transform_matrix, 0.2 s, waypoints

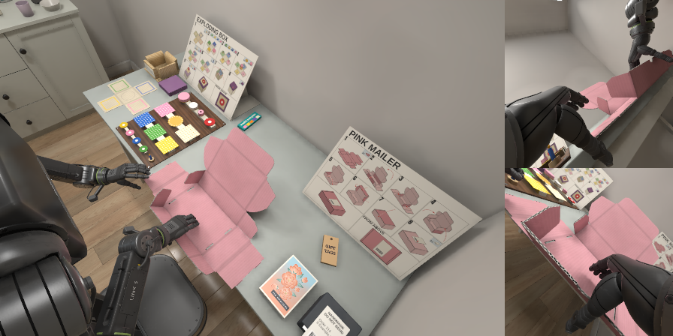R 285 -21 30, 14 3 -99, 97 19 14, 81, tips 12 -10 103, 18 89 104, 3 90 105, -11 90 102, -24 88 86. L 283 229 26, 65 -54 -53, -41 33 -85, 81, tips 13 11 103, 18 -89 104, 3 -90 105, -11 -90 102, -24 -88 86. Base. Camera 218 -381 858, 41 39 -82, 74 -67 5
right matrix: -0.192 0.972 0.138 0.285 0.981 0.191 0.025 -0.021 -0.002 0.140 -0.990 0.030; gripper: 0.081; thumb: 0.012 -0.010 0.103; index: 0.018 0.089 0.104; middle: 0.003 0.090 0.105; ring: -0.011 0.090 0.102; little: -0.024 0.088 0.086
left matrix: -0.635 -0.413 0.653 0.283 -0.773 0.334 -0.540 0.229 0.005 -0.847 -0.531 0.026; gripper: 0.081; thumb: 0.013 0.011 0.103; index: 0.018 -0.089 0.104; middle: 0.003 -0.090 0.105; ring: -0.011 -0.090 0.102; little: -0.024 -0.088 0.086
base: 0.000 0.000 0.000

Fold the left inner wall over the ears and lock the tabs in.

right matrix: -0.189 0.972 0.137 0.285 0.982 0.187 0.024 -0.021 -0.002 0.140 -0.990 0.000; gripper: 0.080; thumb: 0.013 -0.010 0.104; middle: 0.003 0.089 0.105
left matrix: -0.635 -0.417 0.651 0.284 -0.773 0.334 -0.540 0.228 0.008 -0.845 -0.534 0.025; ring: -0.010 -0.091 0.102; little: -0.023 -0.087 0.086
